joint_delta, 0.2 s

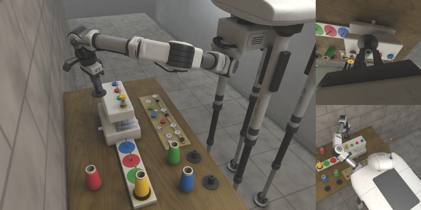R joints -32 114 95 74 57 96 -64, 796 -82 268, -15 -7 -99, 38 -93 1, 22. Torso joints 581. Base. Camera 846 795 775, -28 -76 -58, -94 34 0

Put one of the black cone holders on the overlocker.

R454500472534501497410478 T499 B500500500
